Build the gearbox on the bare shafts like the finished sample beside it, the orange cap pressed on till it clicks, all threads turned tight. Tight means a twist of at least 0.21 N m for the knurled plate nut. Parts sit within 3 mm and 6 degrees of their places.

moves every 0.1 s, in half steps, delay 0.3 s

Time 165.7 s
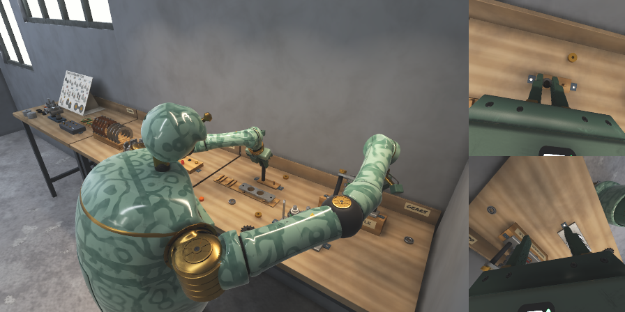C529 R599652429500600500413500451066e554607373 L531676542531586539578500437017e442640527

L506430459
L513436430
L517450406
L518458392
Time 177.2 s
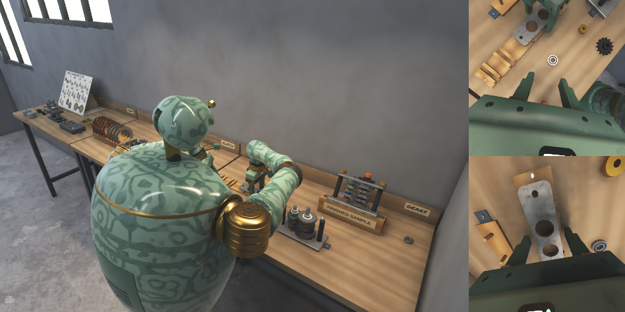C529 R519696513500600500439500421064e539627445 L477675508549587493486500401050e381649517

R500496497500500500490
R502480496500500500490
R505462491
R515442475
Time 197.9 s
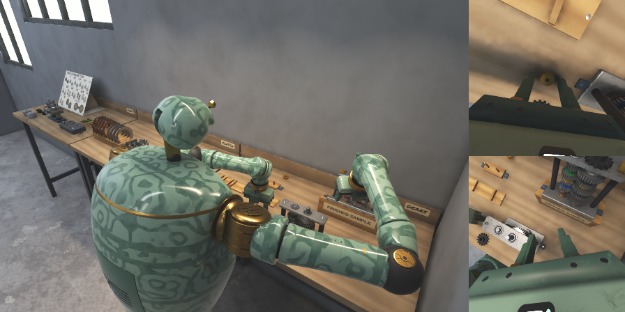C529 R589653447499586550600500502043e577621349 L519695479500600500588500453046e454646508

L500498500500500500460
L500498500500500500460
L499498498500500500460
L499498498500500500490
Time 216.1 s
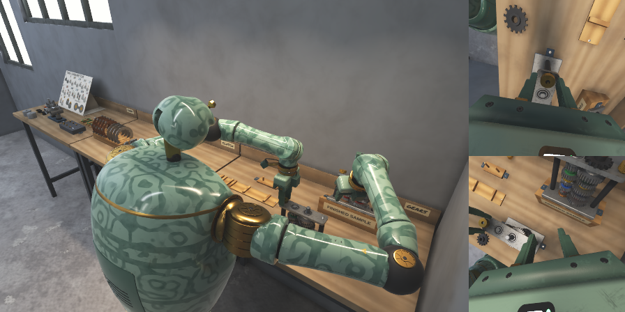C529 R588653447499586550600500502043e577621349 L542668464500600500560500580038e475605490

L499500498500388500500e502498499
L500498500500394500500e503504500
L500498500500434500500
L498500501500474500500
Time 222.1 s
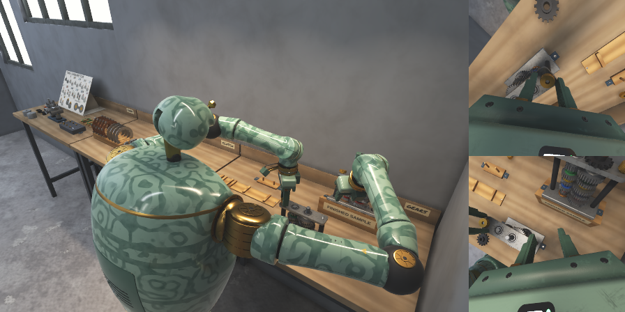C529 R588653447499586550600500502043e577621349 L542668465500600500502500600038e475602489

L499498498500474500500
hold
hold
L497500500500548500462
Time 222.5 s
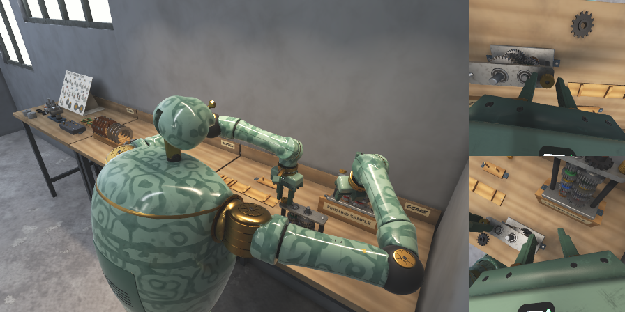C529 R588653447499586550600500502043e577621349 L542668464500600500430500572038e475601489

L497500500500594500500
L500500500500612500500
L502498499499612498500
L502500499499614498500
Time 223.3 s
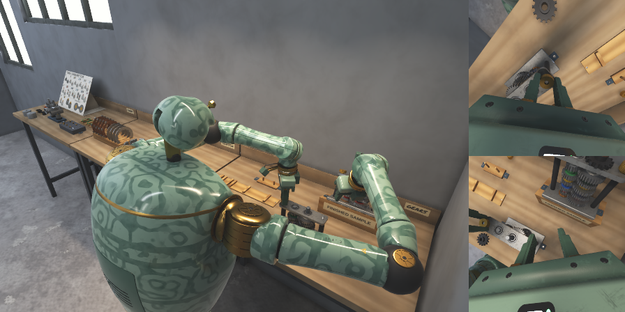C529 R588653447499586550600500502043e577621349 L542668465500600501504499600026e475609492

L501500494497614500500
L501500494497614500500
L499500493497614500500
L498500494498614501500
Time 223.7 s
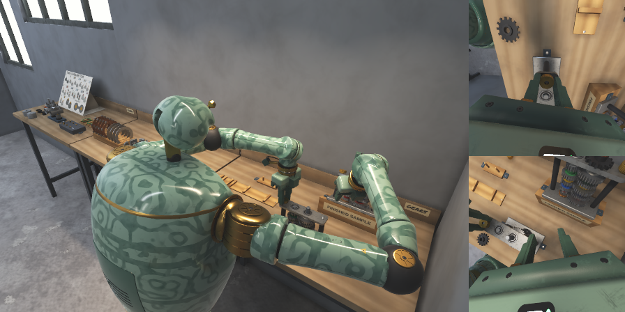C529 R588653447499586550600500502043e577621349 L542668465500600501582499557026e475616492

L498500494498614501500
L498500494498614501500
L498500494498614501500
L495500494498614501500
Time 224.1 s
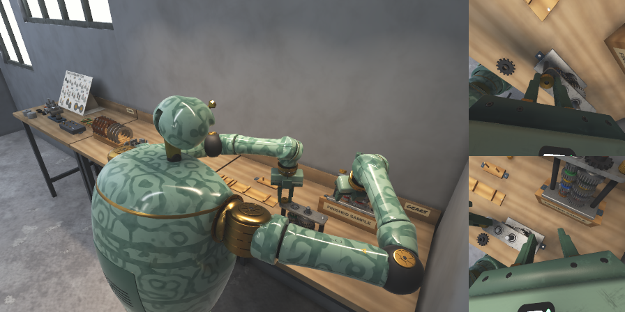C529 R589653447499586550600500502043e577621349 L542668465500600501599500488026e475623492

L496500495498614501500
L496500495498614501500e502516490
L495500497498614501500e502500499
L495500497498612501500
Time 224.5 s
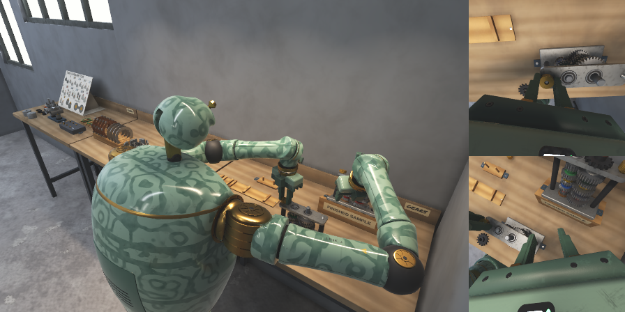C529 R589653447499586550600500502043e577621349 L543668465501600501558500419026e476629490

L495500497498614501500e500502500
L496500498498614501500
L494500499498608501500
L494500499498566501500
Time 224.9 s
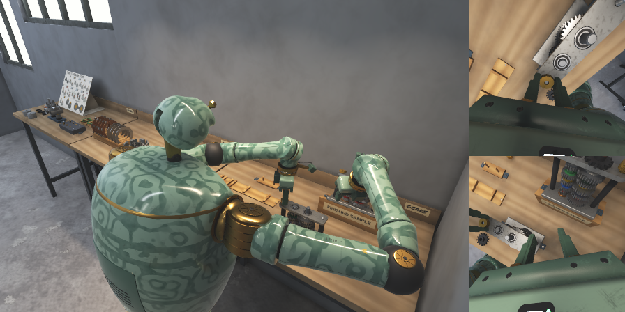C529 R589653447498586550600500502043e577621349 L543668465501600501470501405026e476631489

hold
L496500501500504503500
hold
hold
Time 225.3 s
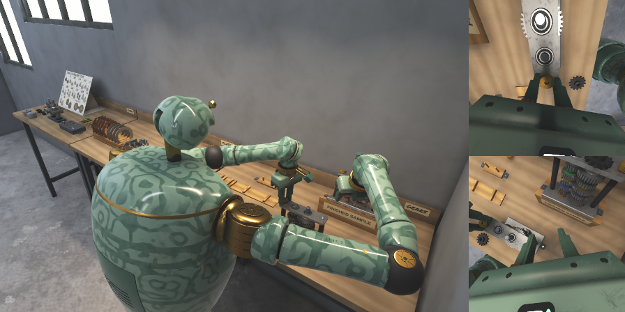C529 R589653447498586550600500502043e577621349 L542668465501600500416501446026e476634488

L496500501500454503512
L496500501500408503500
L497498500501386502500
L499498498500388500500
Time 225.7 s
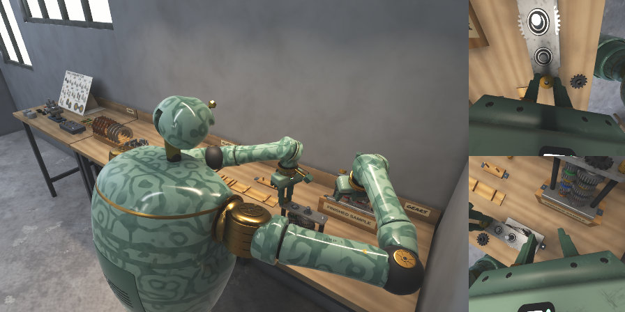C529 R589653447499586550600500502043e577621349 L542668465501600500415501448026e476634487

L499498498500388500500
L500498500500388500500
L500498500500386500500
L500498500500388500500
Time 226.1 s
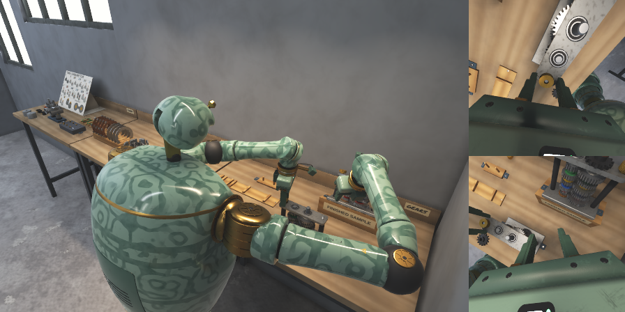C529 R588653447499586550600500502043e577621349 L542669465500600501463500407038e476628490

L497498500501388502500
L497500500501388502500
L499500498500388500500
L500498500500388500500
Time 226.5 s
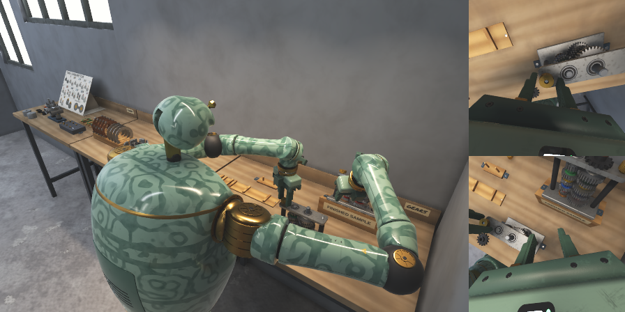C529 R588653447499586550600500502043e577621349 L542668465500600500542500409038e475622492

L500498500500388500500
L499498498500388500500
L499498498501388502500
L497498500501388502500
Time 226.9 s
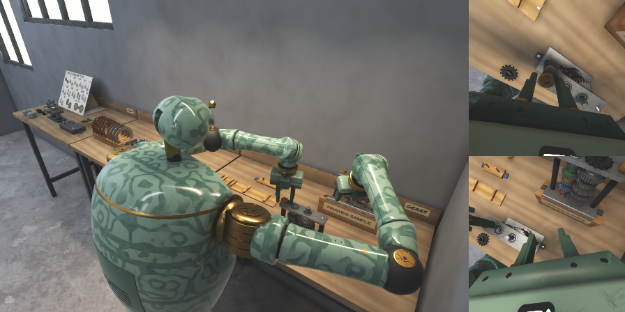C529 R588653447499586550600500502043e577621349 L542669465500600500598500480038e475616492

L499498498500388500500
L500498500500388500500
L500498500500386500500e500460487
L499498498500386500500e500468490
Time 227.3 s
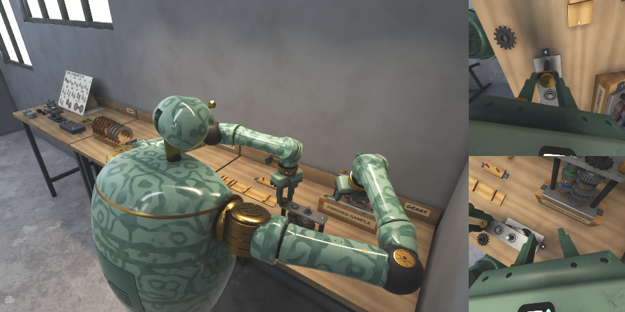C529 R588653447499586550600500502043e577621349 L542668465500600500587500550038e475609492

L497498500500388500500e500488497
L499500498500388500500e500500500
L500500500500388500500e501506502
L500498500501396502500
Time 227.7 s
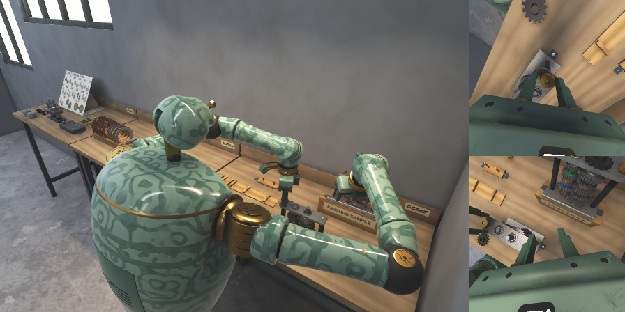C529 R588653447499586550600500502043e577621349 L542668465500600500513500599038e475602490

L497498500500434500500e501502502
L499498498500476500500
hold
L500500500500500500500
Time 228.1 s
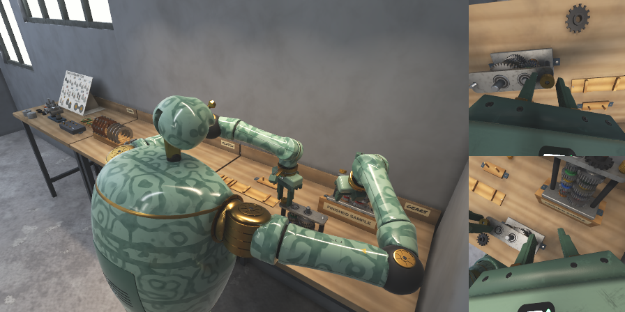C529 R588653447499586550600500502043e577621349 L542668465500600500437500577038e475602489

L499500498500508500462
L497500500500548500500
L499498498499590498500
L499498498499612498500
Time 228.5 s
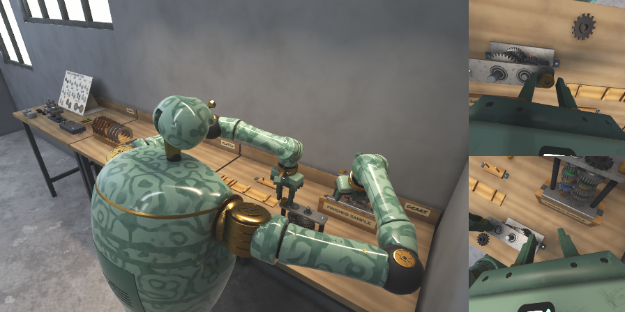C529 R588653447499586550600500502043e577621349 L542668465500600500429500570038e475603490

L499498498497616500500
L500498497497616500500
L500498497497616500500
L500498497497616500500
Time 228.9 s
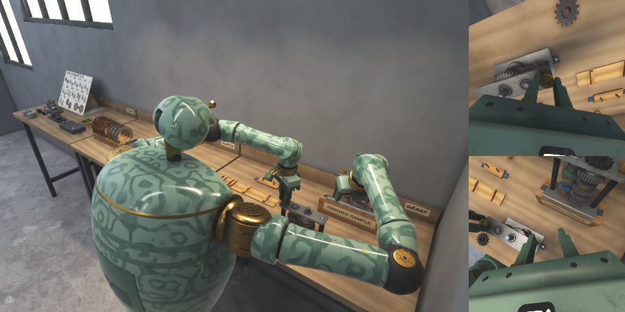C529 R589653447498586550600500502043e577621349 L542668465500600501474499597027e475607491

L499498496497616500500
L499498496497616500500
L499498496497616500500
L499498496497616500500
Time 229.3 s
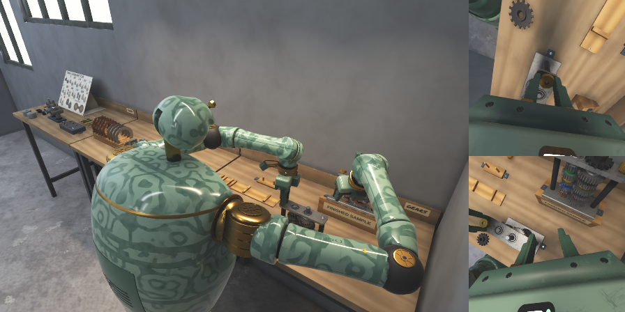C529 R588653447499586550600500502043e577621349 L542668465500600501555499583027e475615492

L499498496498616501500
L498498494498616501500
L498498494498614501500
L496498495498614501500
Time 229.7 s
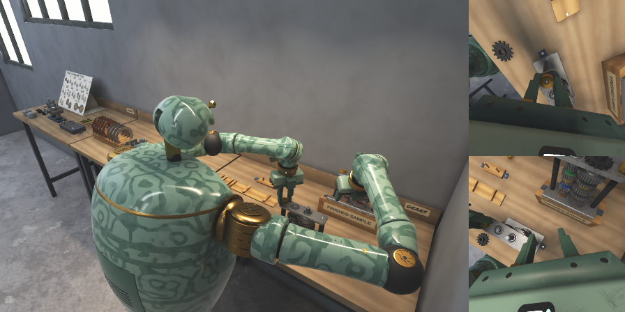C529 R589653447499586550600500502043e577621349 L542669465500600501599500514027e475622492

L496498495498616501500
L496498495498616501500
L496498495498614501500e502512493
L496498495498616501500e500504497
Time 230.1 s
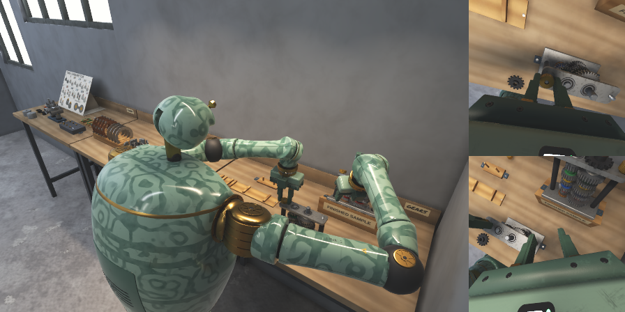C529 R589653447498586550600500502043e577621349 L542669465500600501576500435027e476628490

L497498497498612501500e499502498
L500498497499572498500
L500498497499530498500
hold
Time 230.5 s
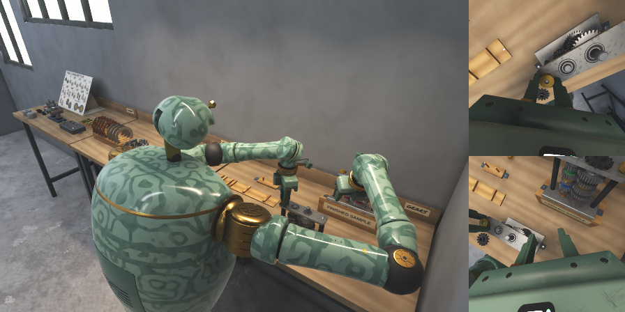C529 R588653447499586550600500502043e577621349 L542669465500600501504501400027e476631489

hold
L497498497500524500500e501494502
L497498497500550500500e500492503
L499498498498570501500
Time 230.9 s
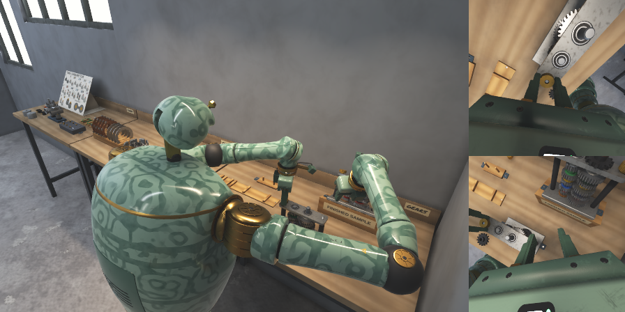C529 R588653447499586550600500502043e577621349 L542669465500600500472500404026e476631489

L500498497498580501500
L499498496499576498500
L497498497499562498500
L496498498498538501500
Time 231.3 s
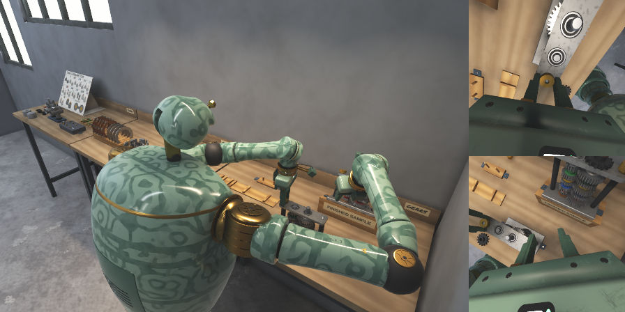C529 R588653447499586550600500502043e577621349 L542668465500600500446500416027e476631489

L497498497498516501511
hold
hold
hold
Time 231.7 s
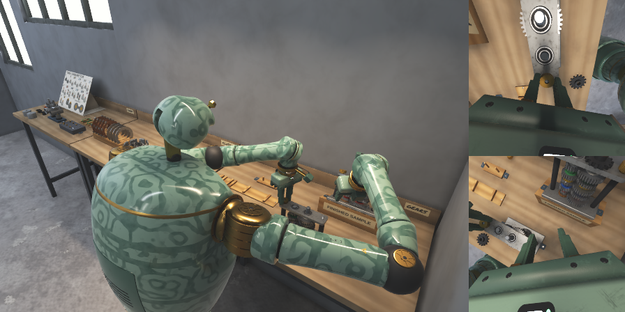C529 R588653447499586550600500502043e577621349 L542668465500600500416500446027e476634487

hold
hold
hold
L500480500
R496498501 L497464505500498500500
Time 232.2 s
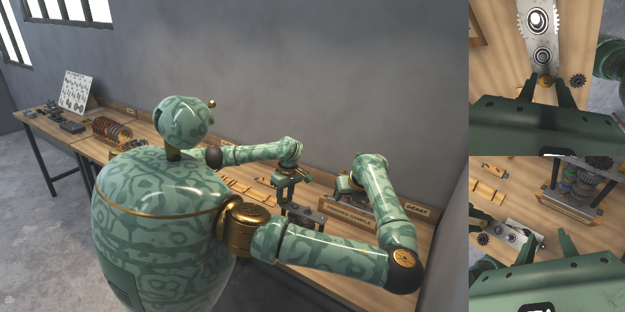C529 R588653447499586550600500502043e577621349 L542668465500600500415500448038e476634487

R481500505500496500500 L483462529499484498500
R463504512500490500500 L467472561497470497508
R437508520499482498500 L454484583495460497500
R416510527499476498500 L450496594495454497500
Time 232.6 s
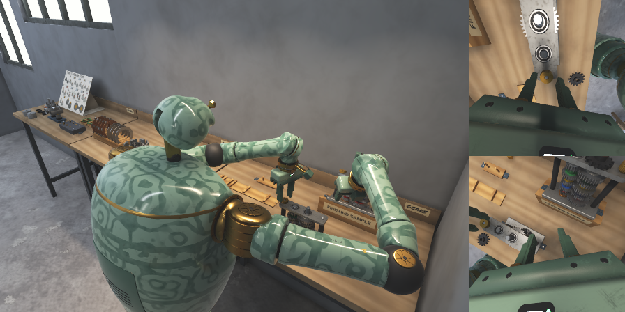C529 R588653447498586550600500503043e577621349 L542664466500600500416500446038e476631488

R403510530500472500500 L449504598496452495500
R399512531500470500500 L449506596496452495500
R396512530500470500500 L447506597496452495500
R396512530500470500500e510508556 L447506597498454494500
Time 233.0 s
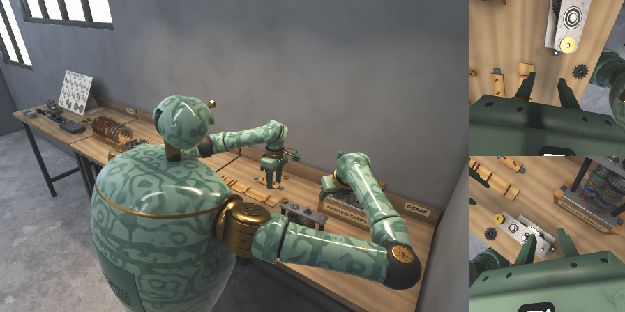C529 R574655452492587549599500517043e578622353 L532661484504600497436500424046e466629503

R394512532501470502500 L449506598498452494500
R397512532501470502500 L450506597498452494500
R396512530498470501500 L450506597499452493500
R396512530498470501500 L449506598499454493500
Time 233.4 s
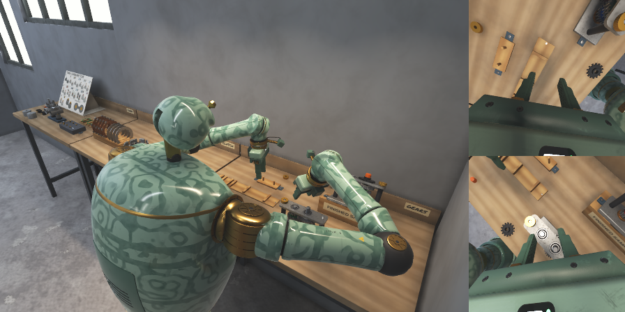C529 R552658459482587546593499538043e580625363 L522663504510599497466500406046e451631515

R397514532500470500500 L449506598501454494500
R397518529500470500500 L448506601502452493500e445512514
R399522528500472500500 L449506598504452492500
R402528528501472502500 L447506600502452493500
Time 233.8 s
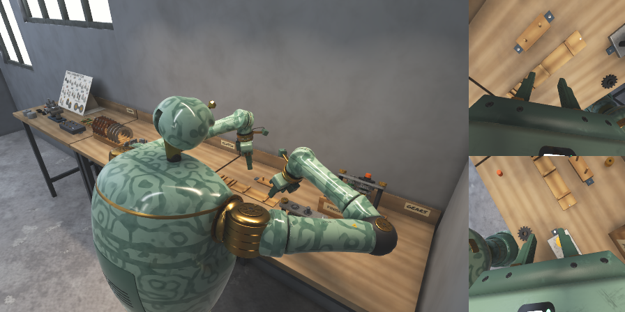C529 R530660466472587541582500557043e581628379 L511664525516599500500500400046e436633523

R415538525501476502500 L449506598503454495500
R431548520500480500500 L449506598505454493500
R458546511500488500500 L447506600505452493500
R480536504501494502500 L449504598506452495500
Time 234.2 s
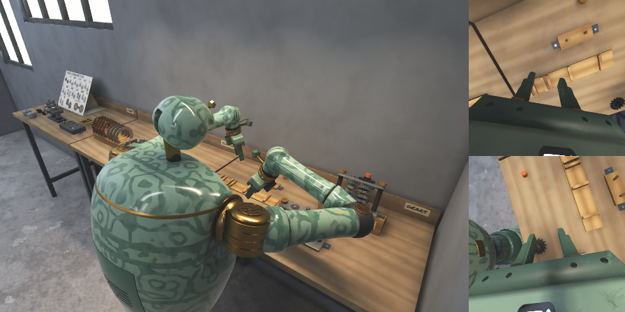C529 R509666472463587534568500573043e577633398 L501665547520598507535499406046e425635525

R496520501 L449504598506452495500
L449504598506454495500
R502500499 L445508601509452495500
L446510598510454497500
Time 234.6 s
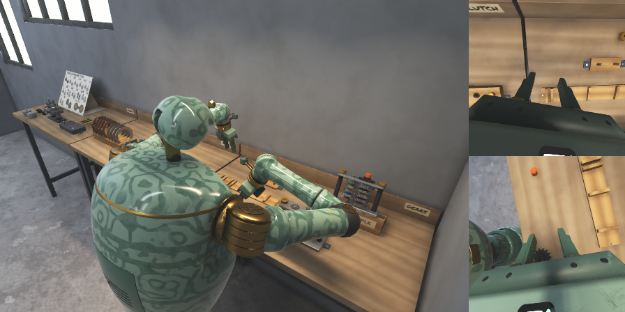C529 R501675475460587531562500578043e572640406 L490667568520597517565500424046e418635527

L449512593507456497500
L454516586507460497500
L468522559507472499500
L482522535506482501500
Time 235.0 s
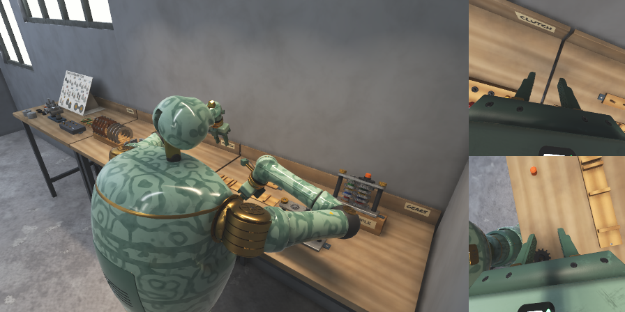C529 R501676475460586531562500578043e572641405 L480669587516595526585500447046e418634527

L494514515
hold
hold
L499498498
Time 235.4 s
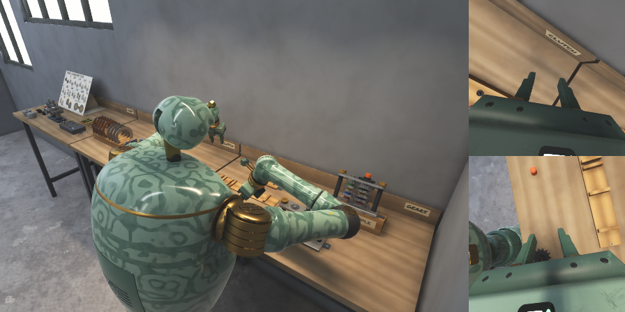C529 R501675475460586531562500578043e572641405 L472674601511594532595500468046e422631527

B500500499
B498500492
B495499479
B492498465
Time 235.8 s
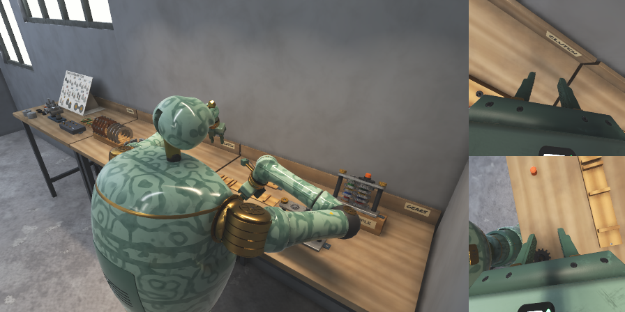C529 R501675475460586531562500578043e572641405 L473674602511594533595500468046e423632527

B490498451
B487498439
B485498431
B484498427
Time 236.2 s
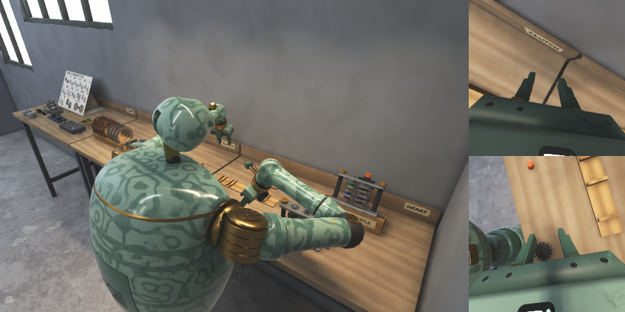C529 R506675468463586534568500574043e571641397 L486674597513594532592500461046e429632526

B483498426
B484497428
B485497432
B487498441
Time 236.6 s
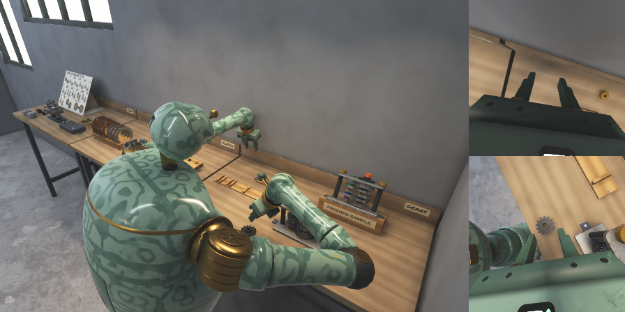C529 R515675449471586541581500558043e565641367 L523674578519594528582500443046e451632521

B489499451
B493499466
B496499480
hold
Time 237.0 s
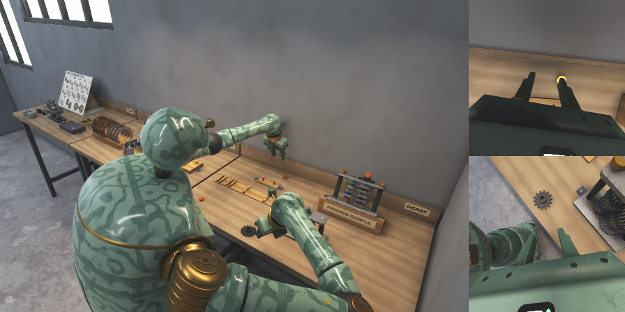C529 R520675429479586546591500542043e553641338 L552674555524594524570501429046e472632512

hold
hold
hold
hold
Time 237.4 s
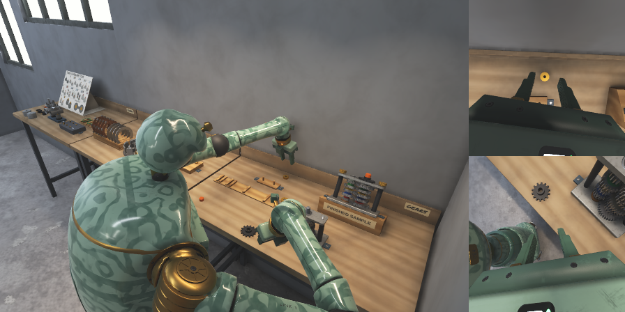C529 R521676423481586547593500537043e548641329 L559674548525594523566501425046e479632508

L496500498498494501500
L493500495498486501500
L491502492497476503500
L487504490495468504500
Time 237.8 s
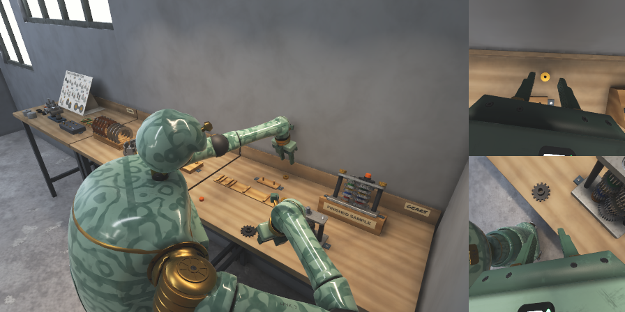C529 R521675424481586547593500537043e548641329 L559674548525594523567500425046e478632508

L486504489494464505500
L484504487494464505500
L484504487495464504500
L483504488494462502500
